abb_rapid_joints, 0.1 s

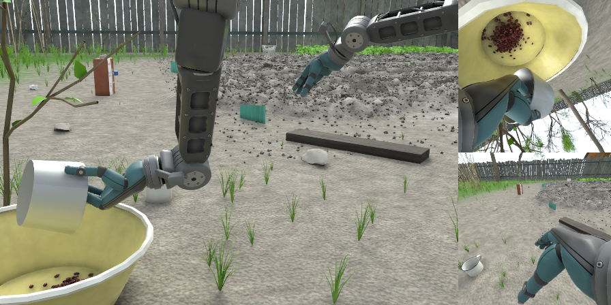R joints -36 15 -18 116 -24 -35 83, 342 -147 348, 29 47 -83, 84 -54 -1, 96, tips 15 -12 123, 21 106 124, 4 106 125, -13 107 122. L joints -15 24 -34 53 -67 -80 -20, 198 536 255, 27 84 46, -32 -38 87, 0, tips 15 -38 123, 20 -51 125, 5 -50 123, -12 -48 119. Torso joints 6. Base. Camera -603 725 509, 80 -54 -26, -55 -83 1
T_ROB_R: MoveAbsJ [-35.8,14.8,-17.8,116.4,-24.1,-34.6,82.6], vmax, fine, tool0;
T_ROB_R: g_MoveTo 96.0;
T_ROB_R: Set_thumb [14.9,-12.0,123.1];
T_ROB_R: Set_index [21.1,105.6,124.2];
T_ROB_R: Set_middle [3.9,106.3,125.3];
T_ROB_R: Set_ring [-12.6,106.7,121.6];
T_ROB_L: MoveAbsJ [-14.9,24.2,-34.1,53.3,-67.1,-80.2,-19.6], vmax, fine, tool0;
T_ROB_L: g_MoveTo 0.0;
T_ROB_L: Set_thumb [14.6,-38.4,123.5];
T_ROB_L: Set_index [19.9,-50.8,124.7];
T_ROB_L: Set_middle [5.1,-50.1,122.5];
T_ROB_L: Set_ring [-12.0,-48.1,119.5];
Set_torso [6.0];
Set_base [0.0,0.0,0.0];

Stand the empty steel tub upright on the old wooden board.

T_ROB_R: MoveAbsJ [-35.8,14.8,-17.9,116.4,-24.2,-34.6,82.6], vmax, fine, tool0;
T_ROB_L: MoveAbsJ [-18.3,25.3,-31.8,63.6,-64.2,-80.1,-18.3], vmax, fine, tool0;
T_ROB_L: Set_thumb [13.1,-69.5,107.5];
T_ROB_L: Set_index [19.1,-34.5,116.8];
T_ROB_L: Set_middle [4.4,-42.3,118.6];
T_ROB_L: Set_ring [-11.2,-43.7,117.2];
Set_base [0.1,0.0,0.0];
